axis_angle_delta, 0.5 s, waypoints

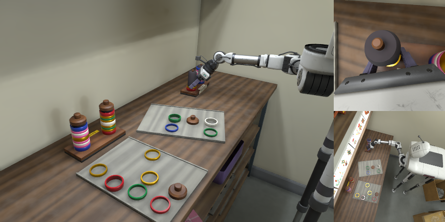R 845 -262 54, 58 27 -77, 42 -91 0, 59. Base. Camera 241 943 588, 48 -74 -47, -83 -55 3

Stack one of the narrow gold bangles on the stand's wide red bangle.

position: -0.1 0.0 0.1; gripper: 7.1
base: 0.0 0.0 0.0
